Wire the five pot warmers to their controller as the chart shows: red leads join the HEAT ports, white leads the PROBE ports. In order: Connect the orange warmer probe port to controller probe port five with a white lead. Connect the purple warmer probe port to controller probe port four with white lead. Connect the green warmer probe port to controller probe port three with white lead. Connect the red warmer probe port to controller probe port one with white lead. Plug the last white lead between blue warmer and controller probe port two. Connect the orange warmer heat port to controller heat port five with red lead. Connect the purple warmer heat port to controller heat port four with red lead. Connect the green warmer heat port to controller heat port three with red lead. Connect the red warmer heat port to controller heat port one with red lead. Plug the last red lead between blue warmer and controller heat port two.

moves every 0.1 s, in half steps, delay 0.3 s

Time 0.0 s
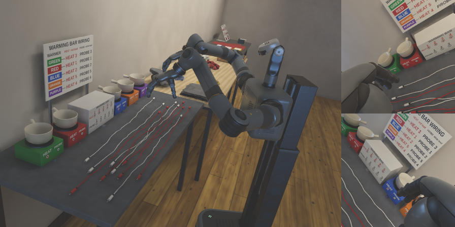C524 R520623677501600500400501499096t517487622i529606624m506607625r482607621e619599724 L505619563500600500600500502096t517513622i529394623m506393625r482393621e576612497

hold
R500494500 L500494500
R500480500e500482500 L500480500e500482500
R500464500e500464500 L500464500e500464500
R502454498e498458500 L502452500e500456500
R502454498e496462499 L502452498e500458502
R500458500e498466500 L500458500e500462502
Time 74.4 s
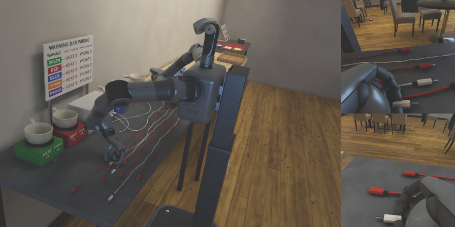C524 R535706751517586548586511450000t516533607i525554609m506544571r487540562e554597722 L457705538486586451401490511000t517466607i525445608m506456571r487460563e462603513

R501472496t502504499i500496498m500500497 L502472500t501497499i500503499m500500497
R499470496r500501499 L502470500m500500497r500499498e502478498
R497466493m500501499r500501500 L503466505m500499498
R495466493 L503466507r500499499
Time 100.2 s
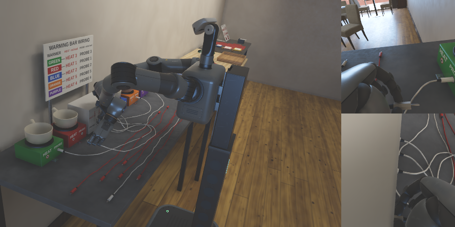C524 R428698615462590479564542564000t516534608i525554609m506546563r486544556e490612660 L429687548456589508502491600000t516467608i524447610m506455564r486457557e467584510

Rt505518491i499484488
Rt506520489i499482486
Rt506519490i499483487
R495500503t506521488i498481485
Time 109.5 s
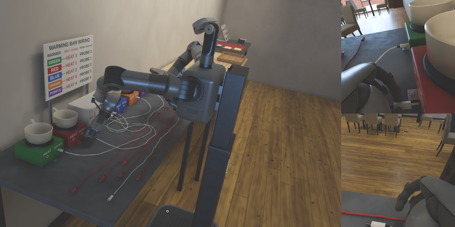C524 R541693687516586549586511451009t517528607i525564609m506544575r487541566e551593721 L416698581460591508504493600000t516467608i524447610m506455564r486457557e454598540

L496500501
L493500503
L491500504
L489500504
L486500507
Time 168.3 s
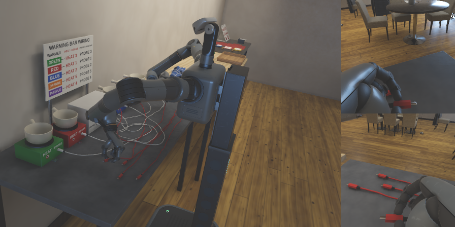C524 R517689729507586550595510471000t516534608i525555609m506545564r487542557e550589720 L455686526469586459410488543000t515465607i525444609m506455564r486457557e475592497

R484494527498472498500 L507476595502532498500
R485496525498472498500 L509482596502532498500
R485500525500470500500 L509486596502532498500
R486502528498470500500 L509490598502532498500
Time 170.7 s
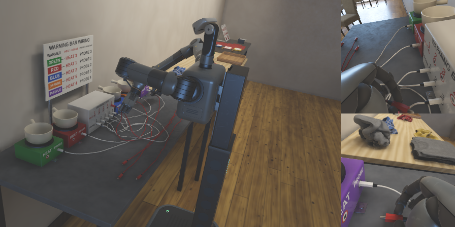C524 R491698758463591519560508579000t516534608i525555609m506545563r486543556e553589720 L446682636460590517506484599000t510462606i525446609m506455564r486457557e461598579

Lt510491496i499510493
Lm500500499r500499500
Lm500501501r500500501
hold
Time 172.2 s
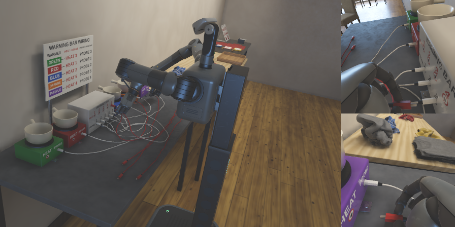C524 R490699758463591519560508579000t516534608i525555609m506545563r486543556e552589720 L445683637460590517506484598000t515465607i525445609m506455563r486456556e461598579

Lt504489495r500501500
hold
hold
hold
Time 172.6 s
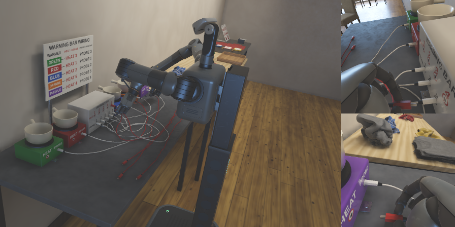C524 R490699758463591519560508579000t516534608i525555609m506545563r486543556e552589720 L445683637460590517506484598000t515465607i525445609m506455563r486457556e461598579

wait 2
R487500505500498498500 L487498505499492494500
R472500508499498496500 L473496511496484489500
R463502511497500495500 L465496513495484487500
R465502513 L464498515495486487500
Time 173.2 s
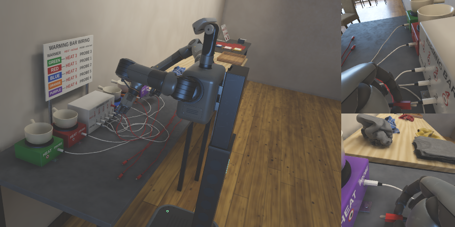C524 R490699758463591519560508579000t516534608i525555609m506545563r486543556e551590720 L445683637461590517505484599000t515465607i525445609m506455563r486457556e461599579

R471500510500500498500t504513494i499487491 L471498510
R480498506t504512494i499488492 L482498507500498498500t504486493i499513491
R491498502t504512495 L491498502t504487493
Lt503489495i499511493
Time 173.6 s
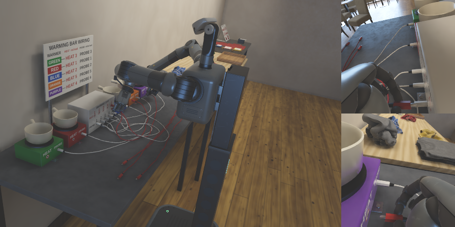C524 R482699761466592517560507580000t516534608i525555609m506545563r486543556e545592719 L437682639468594509492488599000t515465607i525445609m506455563r486457556e463603583

L500500500500500502500t504489495
hold
hold
R500498500
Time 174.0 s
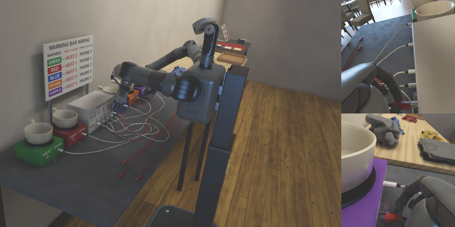C524 R481699762466592518560507580000t516534608i525555609m506545563r486543556e543593719 L436682640468594509492488599000t514465607i525445609m506455563r486457556e464603584

R500498500
hold
hold
hold
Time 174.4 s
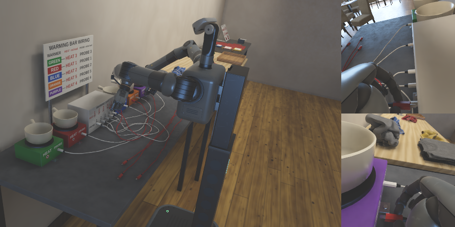C524 R481699762466592518560507580000t516534608i525555609m506545563r486543556e543593719 L436682640468594509492488599000t514465607i525445609m506455563r486457556e464603584

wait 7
L498500500498496498500
R498498502498498500500 L498500500499492496500
R495500503 L500498502499490496500
R493500503 L500498502498492498500
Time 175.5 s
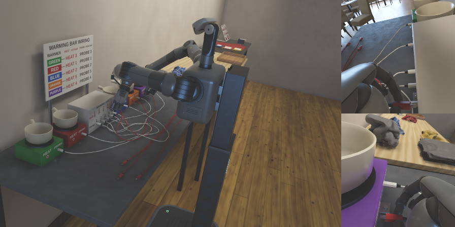C524 R481699762466592518560507580000t516534608i525555609m506545563r486543556e543593719 L435682640468595508490488599000t514465607i525445609m506455563r486457556e464603584

R494500501 L500500500
R494498501
R490498500
R485500501t505514493i499486490
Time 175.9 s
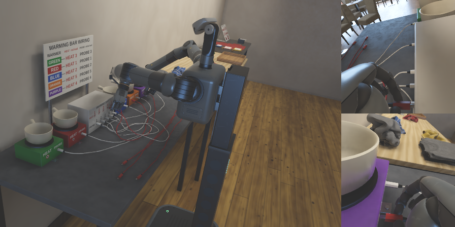C524 R480699762466593517560507580000t516534608i525555609m506545563r486543556e543593719 L435682640470595506485489598000t514465607i525445609m506455563r486457556e465605586

R485500501t505517492i499484489
Rt506519490i499482487
Rt506521489i499480485
R490498498t507523487i499479483
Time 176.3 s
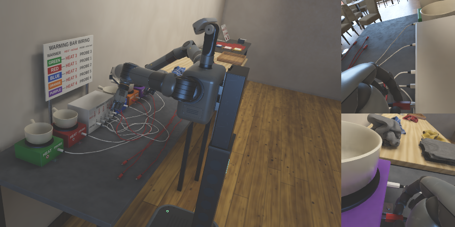C524 R479699762466593517560507580000t516534608i525555609m506545563r486543556e542594719 L436682640470595506485489598000t514465607i525445609m506455563r486457556e465605586

Rt507524486i498478482
L498500498
R486498499 L496502499
R482496498 L494502501
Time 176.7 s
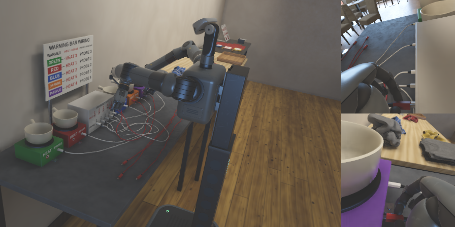C524 R479699762466593517560507580000t516535607i525555609m506545563r486543556e542594719 L436682640470595506485489598000t514465607i525445609m506455563r486457556e465605586

R478496500 L492502500498500498500
R473496501 L490502500
R474496499 L489502502
L489502502
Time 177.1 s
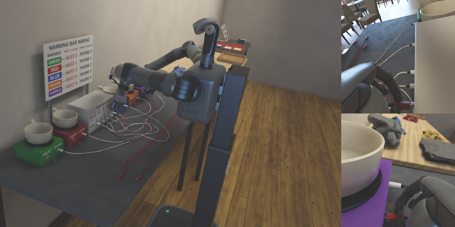C524 R478699763467593517560507580000t515536607i525555609m506545563r486543556e541594719 L435682640470595506485489598000t514465607i525445609m506455563r486457556e465605586

L487504503
R476496497 L484502507t504488494i499512492
L486502507502500500500t505486493i499514490
Lt506484491i499517488
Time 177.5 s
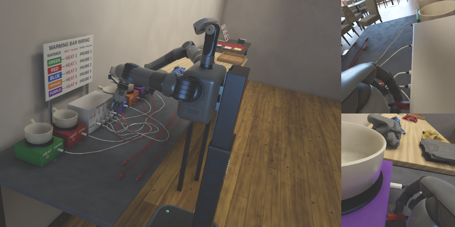C524 R478699763467593517561507579000t514536607i525555609m506545563r486543556e541594719 L434682640471595505485490598000t513465607i525445610m506455563r486457556e466606587

Rt507521487i498478483 Lt506482490i499519486
Lt506480488i498521484
Lt507478486i498522482
R479498494 L487502503t507478487
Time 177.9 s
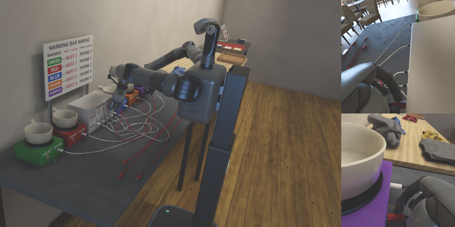C524 R478699763467593517561507579000t514536607i525556609m506545563r486543556e540594719 L433682641470595506485490598000t513464607i525444610m506455563r486457556e466606587

R483500492t509522487i498477482 L484502507t508479487
R482500490 L482504509
R477500491 L478504508
R473502492 L478502508
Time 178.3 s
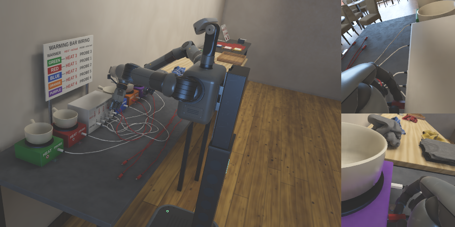C524 R477699763466593517561507579000t512537606i525556609m506545563r486543556e540594719 L433682641470595505484490598000t512462606i525444609m506455563r486457556e466606588

R473502494 L484502507500502500500
R473500494500496500500
hold
hold
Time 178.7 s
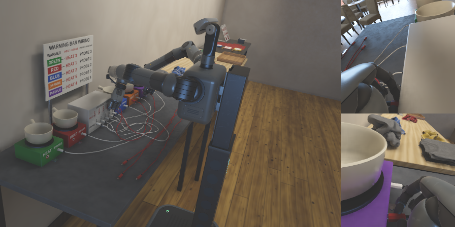C524 R477699763467593518561507579000t513538606i525556610m506545563r486543556e540595718 L431682641470595505484490598000t511461606i525444610m506455563r486457556e467607589

R477502493 L492502500
R480502490 L498504498t508485492i499518487
R475502491 L500504498t503495498i500507497
R473502490 Lt500500499i500499500
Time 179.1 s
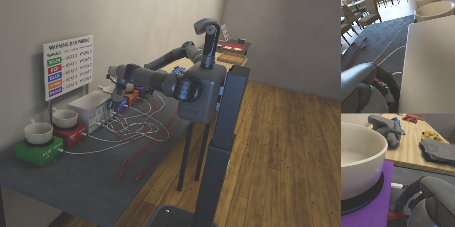C524 R477699763467593518561506579000t512538606i525556610m506545563r486543556e540595718 L431682641470595506485489598000t511462606i525444610m506455563r486457556e467606588

R469500492e481502494 L498502500t499501499
R469500494e483502494 L496502499t500501499i500498500
R469500492e485500495 Lt500502500i500498500
L496504497t500504500i500496500
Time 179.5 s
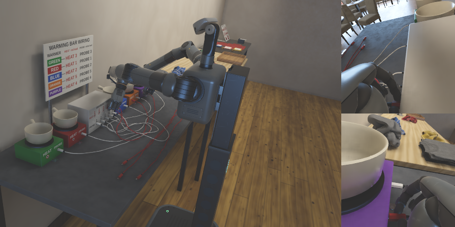C524 R477699763467593518561506579000t512538606i525556609m506545563r486543556e539594718 L432682641470595506485489598000t511463606i525443610m506455563r486457556e466606588

L505504495502504502500
R471500492 L516504491503508507500t499503500
L527504487504512509500t499502500
L534504484504516509500t500504500i500498499m500500502r500501502
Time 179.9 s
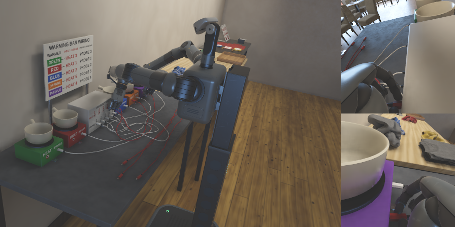C524 R477699763467593518561506579000t511539606i525556609m506545563r486543556e539594718 L432682641470595506486489598002t511466606i525440610m506455563r486457556e465605586

R471500490 L536504485504516509500t503504501i500497499m500500506r500501505
L531504486504514509500t505503501m500500507r500503506
L523504488503510507500t505501502m500500506r500502506
L516504491501508504500m500500505r500501505
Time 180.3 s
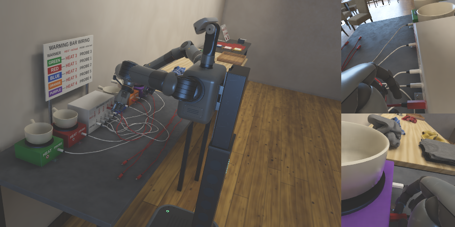C524 R477699763467593518561506579000t511539606i525556609m506545563r486543556e539594718 L440682639464592513497485599006t511469606i525438609m506455564r487458557e462600581

L505504495m500501505r500500504
Lt501500500
hold
hold
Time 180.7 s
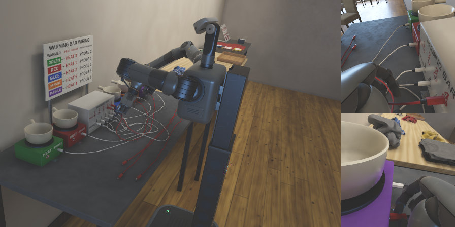C524 R477699763467593518561506579000t511539606i525556609m506545563r486543556e539594718 L446682637460590518506483598009t516471608i526436609m506456572r487460565e461598579

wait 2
L492504498
L490506500
L490506500500500500500
hold
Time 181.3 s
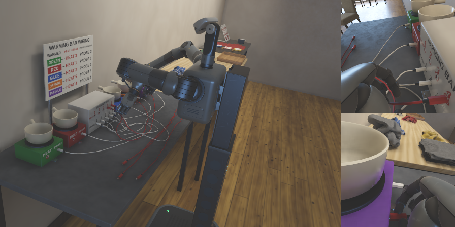C524 R477699763467593518561506579000t511539606i525556609m506545563r486543556e539594718 L446683637460590517506483598009t517471608i526436609m506456575r487460566e461598579

hold
R474500489
R476500487
R472500486
R470500488 L494502499
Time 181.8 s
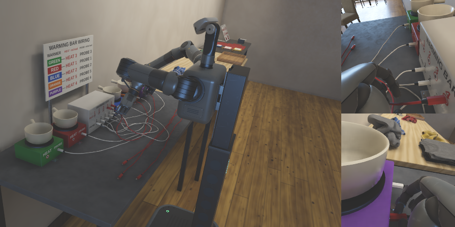C524 R477699763467593518561506579000t511539606i525556609m506545563r486543556e539594718 L445683637460590517506484598009t517471608i526436609m506456575r487460566e461598579

R467498489
R471500490
hold
R471500490
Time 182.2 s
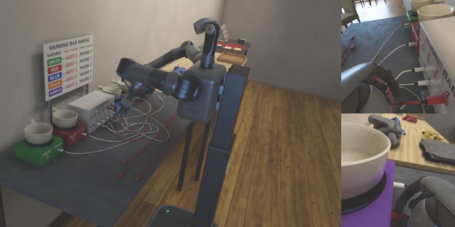C524 R476699763467593518561506579000t512539606i525557610m506545563r486543556e538594718 L445683637460590517506484598009t517471608i526436609m506456575r487460566e461598579

hold
hold
R487500495
R500498500t507516491i498480487
R502498500t502506497i499492496
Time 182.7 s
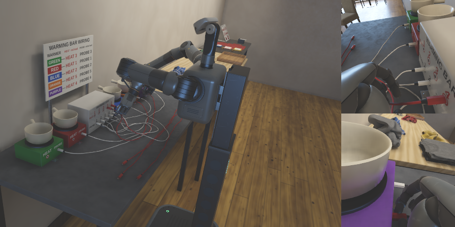C524 R476699763467593518561506579000t512539606i525557610m506545563r486543556e538594718 L445683637460590517506483598009t517471608i526436609m506456575r487460566e461598579

Rt500500499i500501500
R498500500t500499500 L502500502
Rt500499500i500501500
R500502500500500500500t500498500i500501500 L500500502500502500500
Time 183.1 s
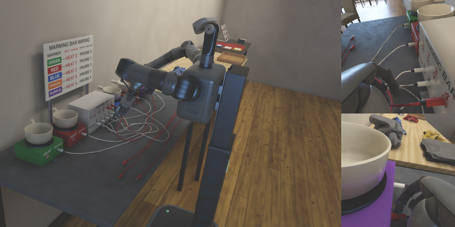C524 R476699763466593517560507580000t512538606i525557610m506545563r486543556e540594718 L444683636460590517505483598009t517471608i526436609m506456575r487460566e461598578

R502500500t500497500i500502500 L500500502
Ri500502499
R502500500
Rt501500500m500500502r500499502
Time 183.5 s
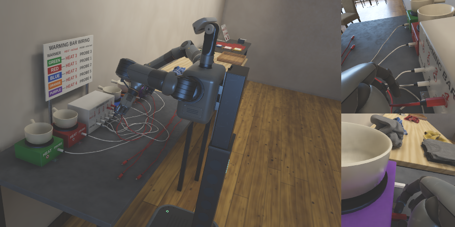C524 R476699763466593517559507580001t511535606i525560610m506545563r486543556e540593718 L444683637460590518506483598009t517471608i526436609m506456575r487460566e461598579

R502500498t502500500m500499504r500499503
R511500496t502500500r500499503
R522500492502500502500t502500500 L498500498
R531500486
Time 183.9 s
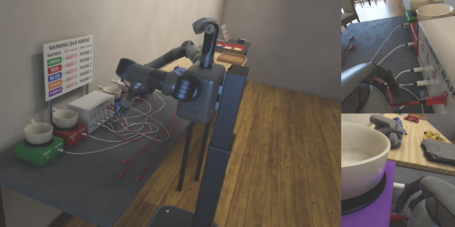C524 R477699763466593517560507580003t512533606i525561609m506544565r487542558e540593718 L444683637460590518506483598009t517471608i526436609m506456575r487460566e461598579

R540498484502500502500t502497500i500503500m500500502r500499502
R540498486501502504500t502496501m500500505r500499504
R535500487t502496501m500500506r500499505
R529500490t502498501m500500505r500499505
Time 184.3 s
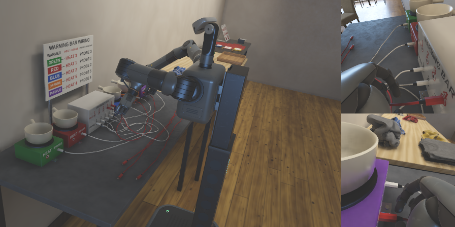C524 R482699761465592518560507580003t514533606i525561609m506544567r487542559e546591720 L444683637460590518506483598009t517471608i526436609m506456575r487460566e461598579

R522498494500500500500m500500503
R511500496t501499500
Rm500500501r500500501
hold
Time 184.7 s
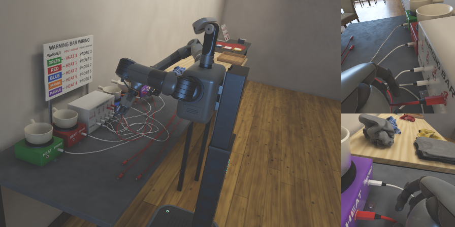C524 R489699759464591519560508580008t516529607i526564609m506544573r487540565e551589720 L444683637460590518506483598009t517471608i526436609m506456575r487460566e461598579

hold
R504484499 L505484497
R511468496 L510468492500498500500
R522454494e549488502 L517458477500496500500
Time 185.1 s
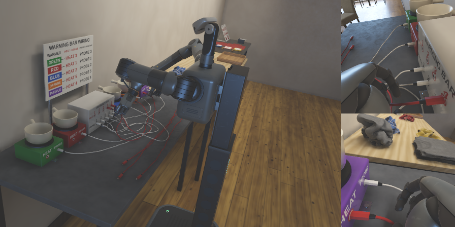C524 R490699758463591519560508580009t517529607i526564609m506544575r487540567e551589720 L444683637460590518506483598009t517471608i526436609m506456575r487460566e461598579

R528448493500504502500 L522456464500492500500
R530452494502516502500 L523464450498480502500
R528460493502528500500 L523476439496468501500
R530470494502534500500 L520486435496464501500
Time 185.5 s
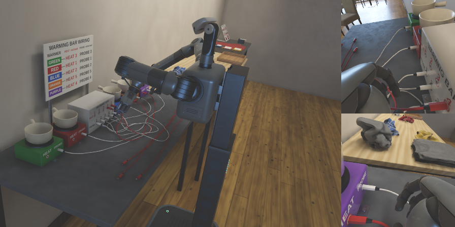C524 R494690757463591519561508579009t517529607i526564609m506544575r487540567e561586720 L447675632459590517503483599009t517471608i526436609m506456575r487460566e459593574

R532474494502536500500 L518496432496464501500e491488463
R538478495502536500500 L520502431496464501500e494482468
R542482494504534501500 L520504431496464501500e493488464
R544490493504534503500 L520510431496462501500
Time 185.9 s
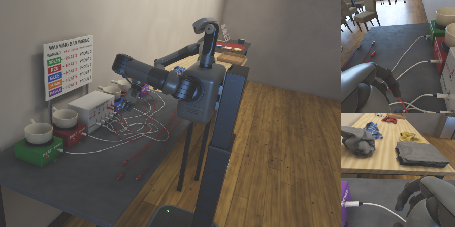C524 R501682756468590529578507562009t517528607i526564609m506544575r487540567e566585720 L452671618456590504479485597009t517471608i526436609m506456575r487460566e457590566

R544496493502536502500 L520516431496462501500
R542502492502536500500 L518518434498464500500
R542506494502534500500 L518520434498464500500
R542512494502534500500 L520522435496464501500
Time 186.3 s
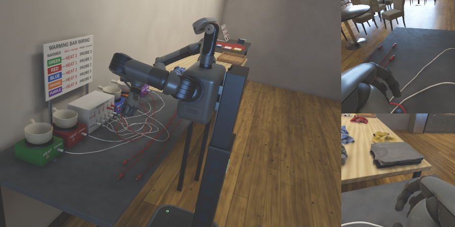C524 R510679755475589538590508543009t517528607i526564609m506544575r487540567e569584720 L456673604455589491456487589009t517471608i526436609m506456575r487460566e456590558

R544514493502534500500 L520522435496464501500
R542516492502534500500 L518522434496464501500
R542516494502534502500 L518522434498464502500
R540518494502536502500 L518524434498466500500
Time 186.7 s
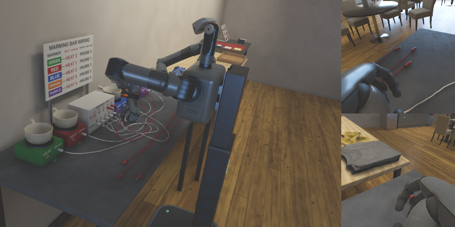C524 R521681754486588545599508515009t517528607i526564609m506544575r487540567e569585720 L461678587459588476431488572009t517471608i526436609m506456575r487460566e454593547

R540518494502536500500 L518526434496464499500
R540518494502534500500 L519526437496464501500
R540520494502534500500 L519526437498464502500
R540520494502534502500 L517528438498466502500
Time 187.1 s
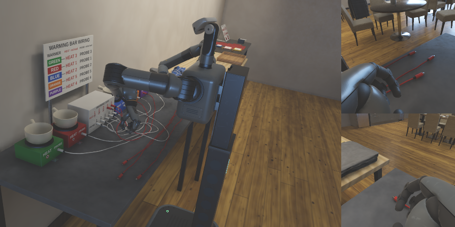C524 R529685753497587549599509491009t517528607i526564609m506544575r487540567e569587720 L465682574466587465416489554009t517471608i526436609m506456575r487460566e455595534

R540520494502534502500 L516530440498468502500
R540520496502532502500 L515526446498474500500
R538520495502526500500 L513522456498482500500
R531518496500516500500 L511518467
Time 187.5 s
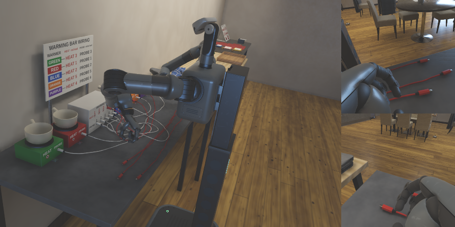C524 R538689752509586550593510466009t517528607i526564609m506544575r487540567e570588720 L469689560475586455405488530009t517471608i526436609m506456575r487460566e458598522

R523512499 L507512477500498500500
R513506498 L504506489
R504502499
L500500500
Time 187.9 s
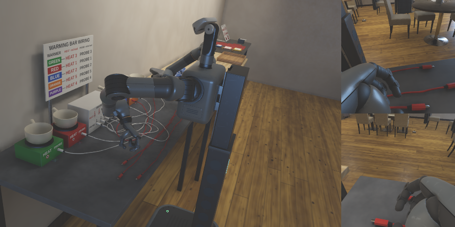C524 R547693751517586549586511451009t517528607i526564609m506544575r487540567e571589720 L473693550480585452403489519009t517471608i526436609m506456575r487460566e461599515

hold
hold
hold
L502498498
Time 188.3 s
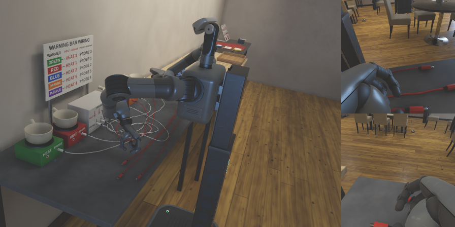C524 R547693750517586549587511451009t517528607i526564609m506544575r487540567e571589720 L473694550481585452403489519009t517471608i526436609m506456575r487460566e461599515

L504498499
L504498499
hold
hold
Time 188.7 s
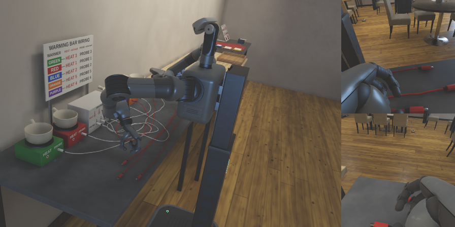C524 R547693750517586549587511451009t517528607i526564609m506544575r487540567e571589720 L473693550480585452403489519009t517471608i526436609m506456575r487460566e461599515

R504510509 L498508489500504500500
R507520518 L496518479500510500500
R508530520502502500500 L495530473500514500500
R510538520 L493538472500514500500
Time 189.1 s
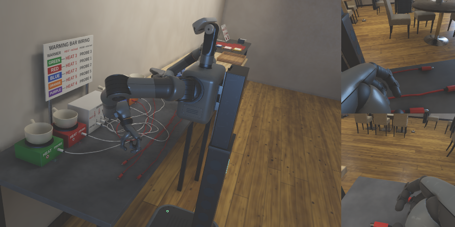C524 R548694751517586549587511451009t517528607i526564609m506544575r487540567e571589721 L473694549480585452403489520009t517471608i526436609m506456575r487460566e461599514

R507540518500502500500 L494540478500510500500
R504536511 L497536487
R503528505 L499528494
R502518502 L501518496
